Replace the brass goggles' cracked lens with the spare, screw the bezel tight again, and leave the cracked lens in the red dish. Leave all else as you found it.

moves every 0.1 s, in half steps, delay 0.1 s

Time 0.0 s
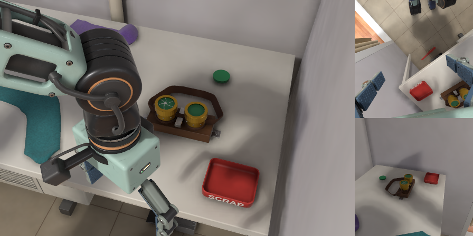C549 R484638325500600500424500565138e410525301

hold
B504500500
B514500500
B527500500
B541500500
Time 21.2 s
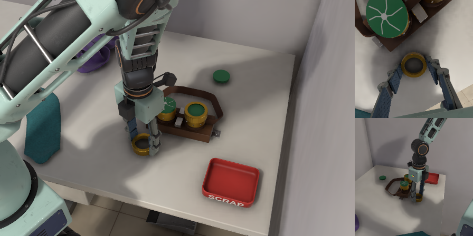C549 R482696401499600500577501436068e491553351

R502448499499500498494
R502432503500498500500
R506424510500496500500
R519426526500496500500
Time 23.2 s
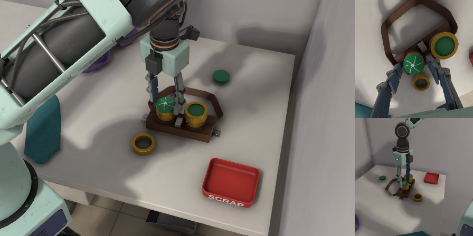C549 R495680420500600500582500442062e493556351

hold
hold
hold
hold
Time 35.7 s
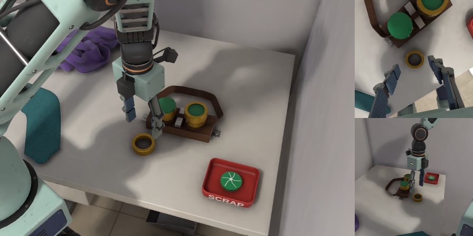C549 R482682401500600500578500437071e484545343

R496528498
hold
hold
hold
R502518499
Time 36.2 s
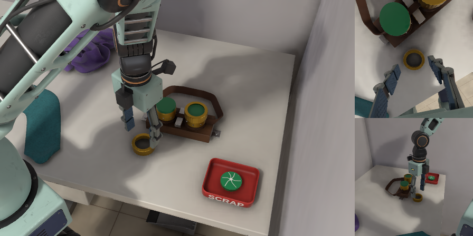C549 R481687401500600500577500436071e486548346

R503536501
R501542502
R501534502
R500520500
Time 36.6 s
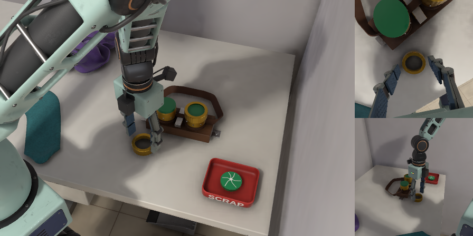C549 R482693401499600500577500436071e489551350

R500508500
hold
hold
R502500499500502500475
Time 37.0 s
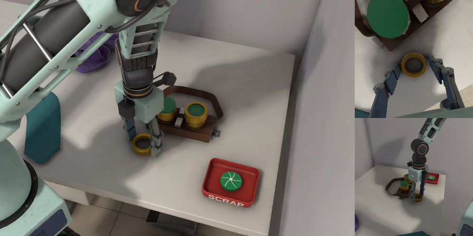C549 R482696401500600500577500436071e490553352

hold
R500500500
hold
hold
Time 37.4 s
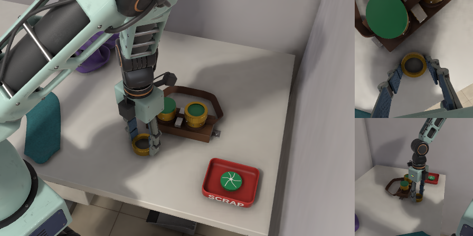C549 R482696401500600500577500436058e490553352

hold
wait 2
R500486500
R500470500
R500454500500498500500
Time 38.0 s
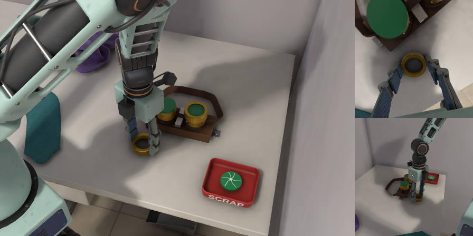C549 R482695401500600500577500436057e490552351

R501442502500496500500
R503426505500496500500
R510420513500496500500
R526434534499496503500e496494472
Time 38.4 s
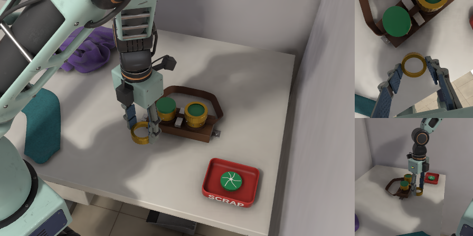C549 R482682401501600500578500437057e484545344

R541456555499496503500e521518497
R551482570501496502500
R550500573500494500500
R541516555
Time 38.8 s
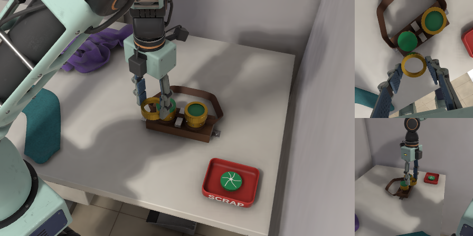C549 R490671412499600500580501440057e486547343

R527524535501498497500
R512516516
R504504507
hold
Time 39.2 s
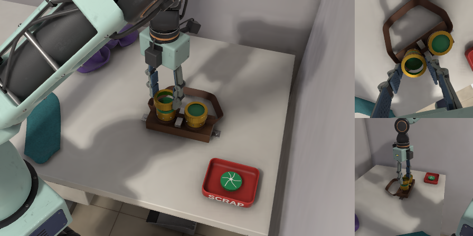C549 R495675420500600499581500442057e491553349

hold
R499508498
R500516500
R500520500
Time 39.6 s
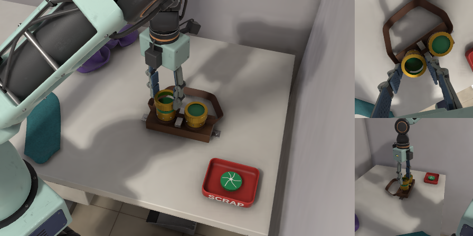C549 R496676420500600500581500442057e491553350

R500516500
R500512500
R500510500
R500510500
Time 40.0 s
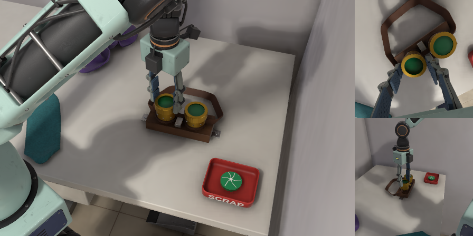C549 R496680420500600500581500442057e492555351

R499508498
hold
hold
R500506500500530500500
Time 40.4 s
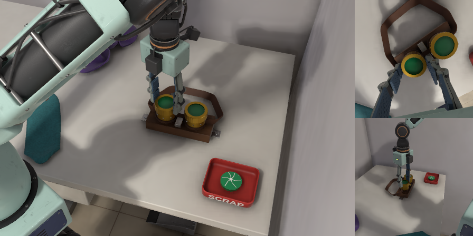C549 R496680420500600500581500442057e493555351

R500506500500564500500
R500506500500588500500
R499506498500600500500
R499506498500606500500
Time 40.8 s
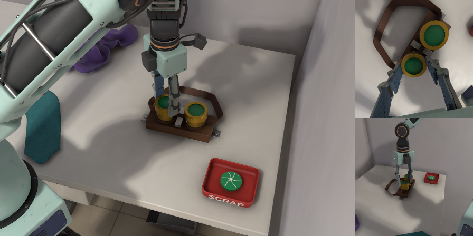C549 R496680420500600500535500406057e488551355

R499506498500610500500e475482526
R500506500499610498500
R500506500499608498500
R500506500500608500500
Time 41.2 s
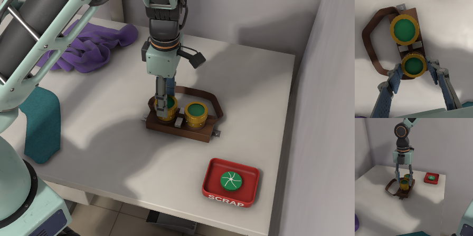C549 R496680420500600500466500406057e484548360

R500506500500608500500
R500504500499608498500
R500504500499610498500
R500504500499608498500
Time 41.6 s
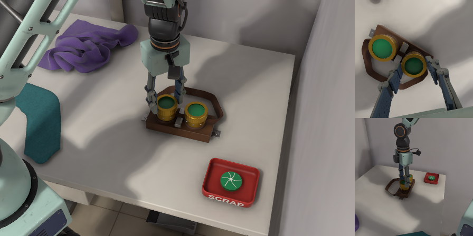C549 R496680420500600500408500460057e477545365

R500504500499608498500
R500504500499608498500
R500504500499608498500
R500504500499608498500
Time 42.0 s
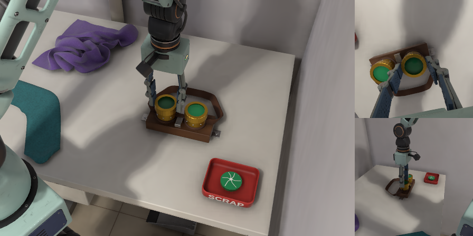C549 R496680420499600500412499547057e469542372

R500504500499608498500
R500504500499608498500e476500523
R500504500499608498500
R500504500497610499500
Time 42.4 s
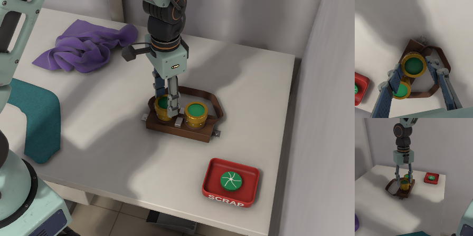C549 R496681420500600501463499593057e465542375

R500504500497608499500
R500504500497608499500
R500504500497608499500
R500504500497608499500
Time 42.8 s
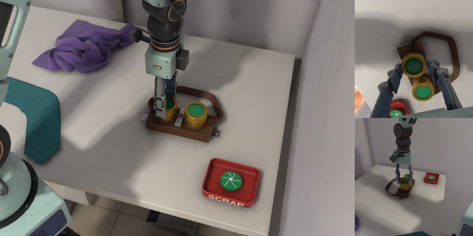C549 R496681420500600501542499591057e459541380

R500504500498608501500
R500504500498608501500
R500504500498608501500
R500504500498610501500
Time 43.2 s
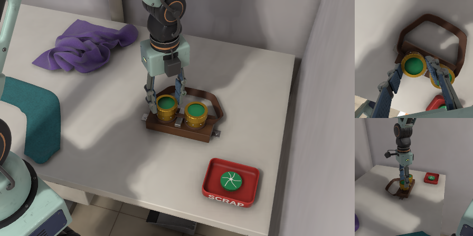C549 R496681420500600501594500533057e453542385

R500504500498608501500
R500504500498608501500
R501504502498604501500
R501504502500580500500e487510517
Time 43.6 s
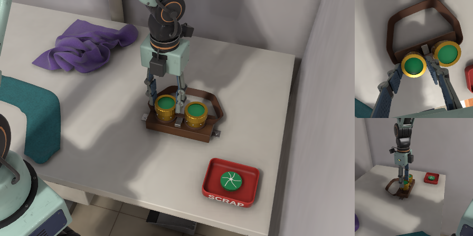C549 R496681420500600500590500455057e447544391

R501504502500552500500
R501504502500524500500
R501504502500508500500
hold
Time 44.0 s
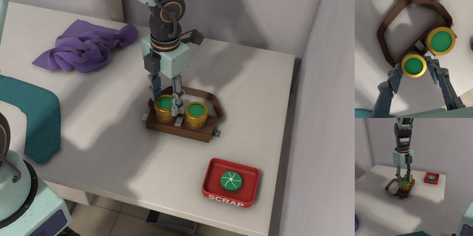C549 R496681420500600500570500429057e444545394

hold
R500502500500500500510
R500500500500496500507
R500500500500470500500
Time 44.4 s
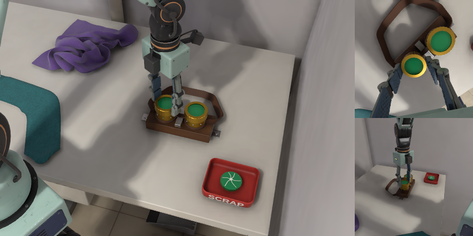C549 R496681420500600500571500429062e444545394

R500498500500438500500
R500500500500414500500
R500500500500400500500
R500500500501396502500
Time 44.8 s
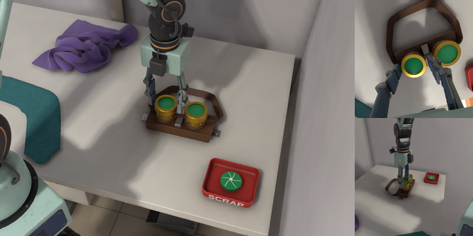C549 R496681420500600500596500471065e447544391

R500500500501392502500
R500500500501392502500
R500500500500392500500
R500500500500394500500
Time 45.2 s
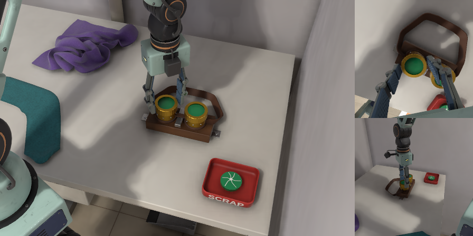C549 R496681420500600500587500549065e453543386

R500500500501394502500
R500500500501394502500
R500500500500394500500
R500500500500394500500
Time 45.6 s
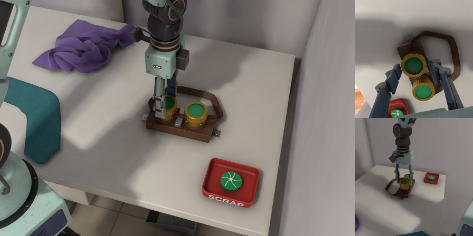C549 R496681420500600500525500597065e458542381

R500500500501394502500e534500471
R502500499501394502500
R502500499501394502500
R498500501500392500500
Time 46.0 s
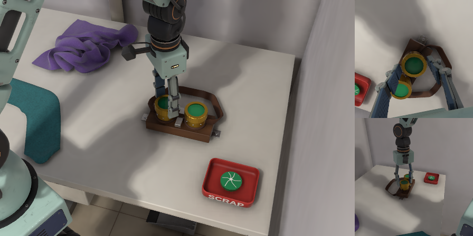C549 R496681420500600500447500585065e465542376

R500500500500394500500
R500500500500394500500
R500500500500394500500
R499500498498394501500
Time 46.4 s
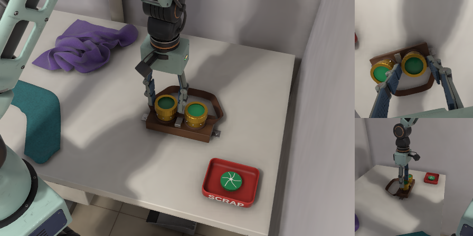C549 R496681421500600500402500520065e470542371

R500500500499394503500
R501502502501394502500
R500502500500394500500e533514470
R497500499500394500500
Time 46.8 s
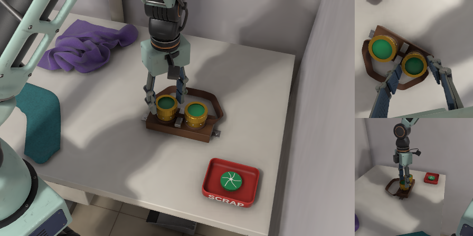C549 R496681420500600500417500444065e476545366

R500500500501394502500
R500500500501392502500
R502500499500394500500
R500500500500394500500
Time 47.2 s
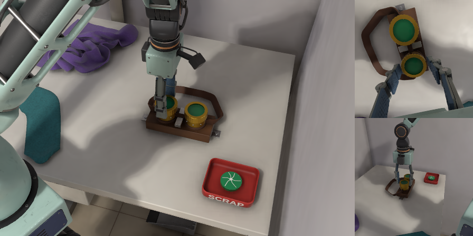C549 R496681420500600500484500401065e483548359

R500500500500394500500
R500502500500392500500
R500502500500398500500
R500500500499424503500
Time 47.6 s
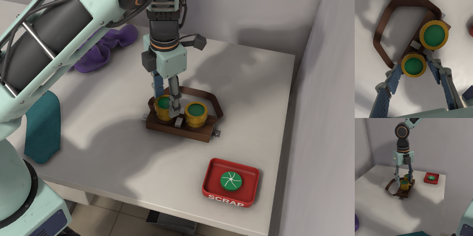C549 R496681420500600500559500420065e489552354

R500500500501452502500
R500500500500476500500
hold
hold
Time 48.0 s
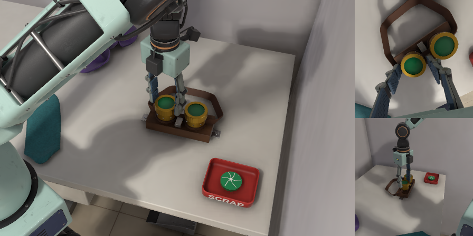C549 R496681420500600500582500442065e493555351

R500500500500502500481
hold
hold
hold
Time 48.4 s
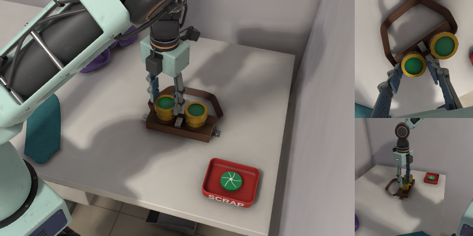C549 R496681420500600500581500442058e493555352

R500500500500504500500
R500500500500530500500
R500500500500562500500
R500500500500586500500e481482515
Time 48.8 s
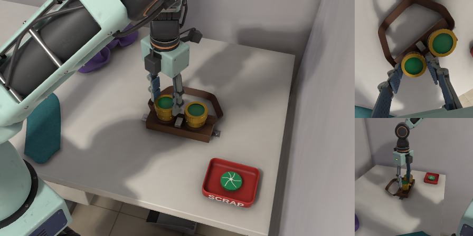C549 R496681420500600500571500430058e492555352

R500500500500600500500
R500500500499606498500
R500500500499606498500
R500500500499606498500
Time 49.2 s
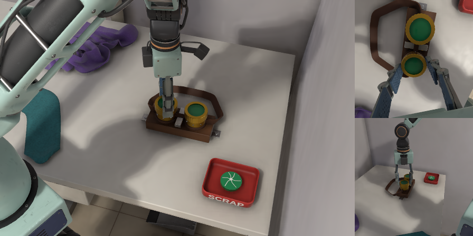C549 R496681420499600500505500400058e487550357

R500500500499608498500
R500500500499608498500
R500500500499606498500
R500500500499606498500
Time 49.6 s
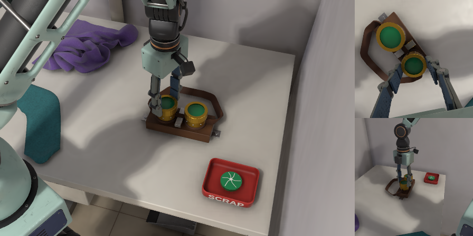C549 R496681420500600500431500428058e480546362

R500500500499606498500
R500500500500606500500
R500500500500606500500
R500500500499606498500e478494522
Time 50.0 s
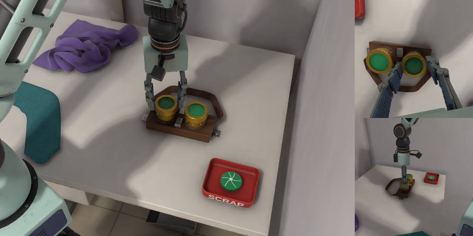C549 R496681420500600500400500500058e473543368

R500500500499606498500
R500500500499606498500
R500500500499606498500
R500500500499606498500
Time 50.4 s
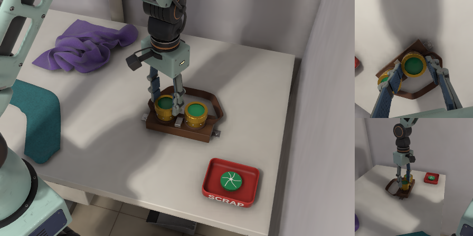C549 R496681420500600500430500572058e468542373

R500500500499606498500
R500500500499606498500
R500500500497608499500
R500500500498606501500
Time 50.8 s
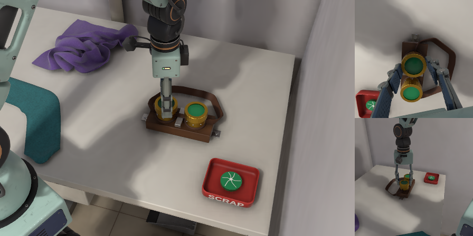C549 R496681420500600501504499600058e462541378

R500500500497606499500
R500500500497606499500
R500500500497608499500
R500500500498606501500
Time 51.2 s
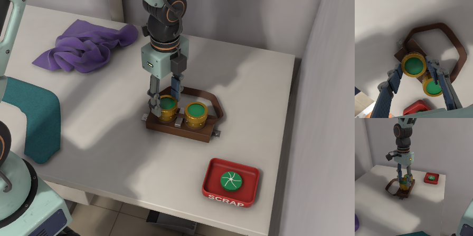C549 R496681420500600501575500567058e456542383

R500500500498606501500
R501500502498606501500
R501500502498608501500
R501500502498608501500
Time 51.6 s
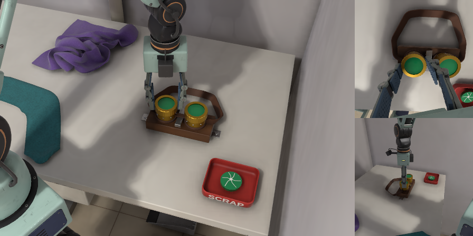C549 R496681420500600500600500493058e450543389

R501500502500602500500e478510522
R501500502500576500500
R501500502500548500500
R501500502500524500500
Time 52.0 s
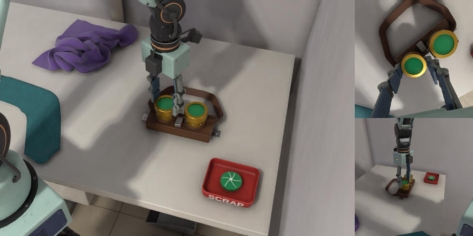C549 R496681421500600500573500432058e444545394

hold
R499500498500504500500
hold
R499500498500502500510
R499500498500502500508
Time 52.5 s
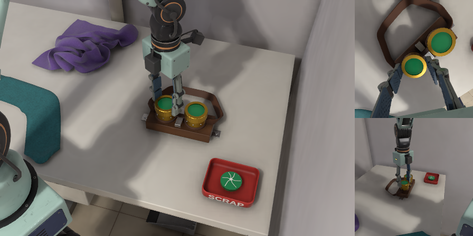C549 R496681421500600500571500429057e444545394

R500496500
R501476502
R500454500500500500535
R498436497
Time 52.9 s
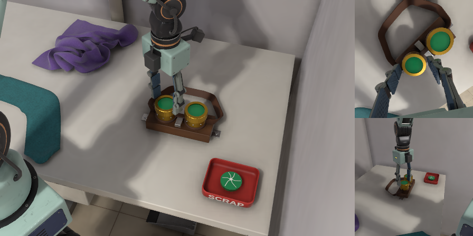C549 R496678421500600500570500429066e443544393

R496428493
R488422486
R482424480
R480438477
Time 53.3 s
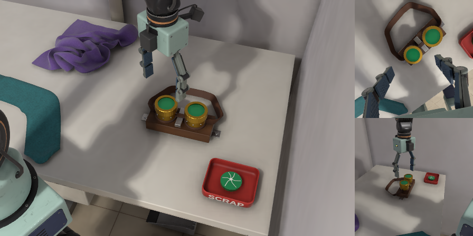C549 R494661418500600501570500429100e437537385

R483458478
R490478487
hold
hold
